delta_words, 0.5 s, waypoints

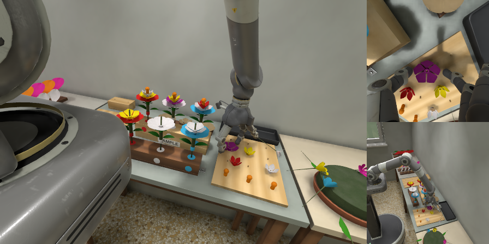R 225 411 581, 2 100 2, 81 -3 59, 74, tips 0 -50 176, 30 125 157, 0 48 178, -30 125 157. Base. Camera 451, 4 49 87, 100 -8 0

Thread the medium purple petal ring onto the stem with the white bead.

R right 0 tipaway 0 close 12t500507500i500500500m500493500r500500500 B500500500
